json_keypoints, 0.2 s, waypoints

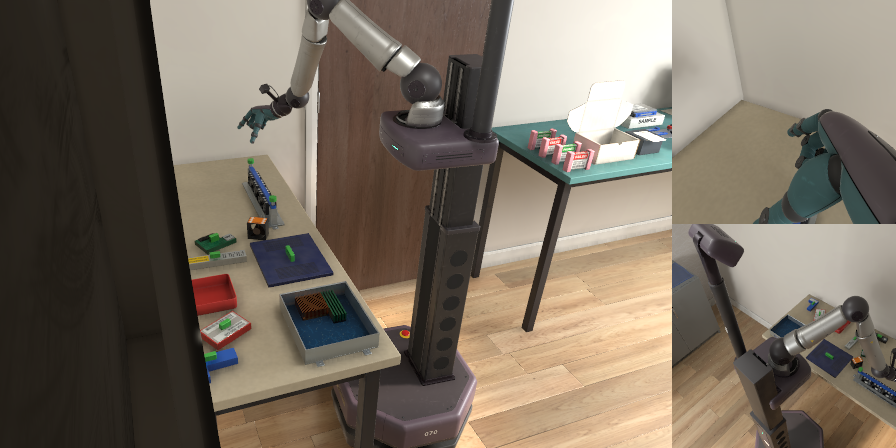R 503 -411 1088, 59 7 -80, 23 -97 8, 72, tips 15 -12 123, 15 106 124, 6 44 75, -10 40 66, -21 39 60. Base. Camera 728 1423 1801, -25 -83 -50, -96 27 3
{"arm": {"points": [431.5, -420.1, 1184.7, 492.0, -366.8, 1084.6, 513.1, -456.0, 1092.1], "thumb": [15.1, -12.3, 123.0], "index": [15.4, 105.6, 123.8], "middle": [6.0, 43.8, 74.6], "ring": [-9.7, 39.8, 66.2], "little": [-21.5, 38.9, 59.9]}, "base": [0.0, 0.0, 0.000]}

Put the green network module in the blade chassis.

{"arm": {"points": [472.8, -398.2, 1166.8, 518.1, -328.9, 1068.6, 567.1, -405.6, 1079.9], "thumb": [14.9, -12.0, 123.1], "index": [15.6, 105.6, 124.2], "middle": [5.8, 43.1, 75.4], "ring": [-9.8, 39.8, 66.1], "little": [-21.3, 38.9, 59.9]}, "base": [-0.1, 0.1, 0.000]}
